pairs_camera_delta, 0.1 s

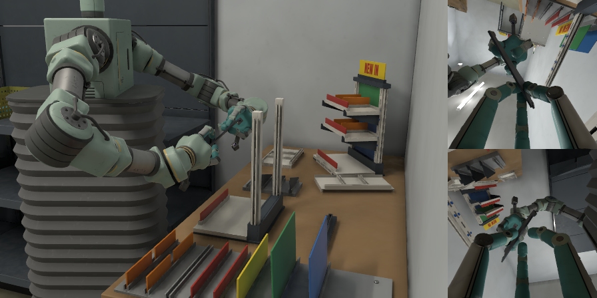R -38 -16 1240, 36 -24 90, -67 -74 7, 21, tips 0 -17 147, 17 10 147, -17 10 147. L 15 -60 1261, -36 25 -90, 66 75 -6, 0, tips 0 9 146, 5 -4 146, -5 -4 146. Base. Camera 1260, 0 -97 -25

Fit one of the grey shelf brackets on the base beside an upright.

R: position x=+7 y=-5 z=+17 rotation rx=+0.0 ry=+0.3 rz=+0.3 grip=-9 thumb thumb_x=+0 thumb_y=+5 thumb_z=+0 index index_x=-5 index_y=-3 index_z=+0 middle middle_x=+5 middle_y=-3 middle_z=+0 | L: position x=+0 y=+0 z=+0 grip=+25 thumb thumb_x=+0 thumb_y=-23 thumb_z=-15 index index_x=-25 index_y=+16 index_z=-23 middle middle_x=+27 middle_y=+17 middle_z=-23 | base forward=+0 left=+0 turn_left=+0.0
